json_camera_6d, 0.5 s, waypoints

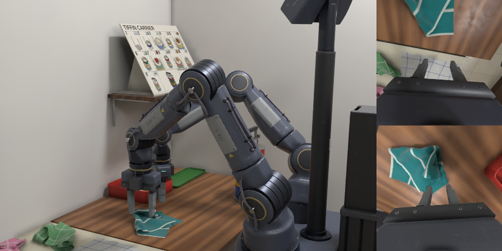R -95 245 1666, 0 98 18, -27 -18 95, 36. L -140 256 1450, 0 98 18, 92 7 -38, 56. Base. Camera 625, 1 -98 -18
{"right": {"position": [-0.095, 0.245, 1.666], "rotation": [-0.964, 0.046, -0.263, -0.267, -0.177, 0.947], "gripper": 0.036}, "left": {"position": [-0.140, 0.256, 1.450], "rotation": [0.383, -0.165, 0.909, 0.924, 0.070, -0.376], "gripper": 0.056}, "base": [0.000, 0.000, 0.000]}

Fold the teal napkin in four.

{"right": {"position": [-0.067, 0.248, 1.666], "rotation": [-0.817, 0.104, -0.567, -0.576, -0.151, 0.803], "gripper": 0.036}, "left": {"position": [-0.118, 0.268, 1.488], "rotation": [0.337, -0.174, 0.925, 0.941, 0.062, -0.331], "gripper": 0.046}, "base": [0.000, 0.000, 0.000]}
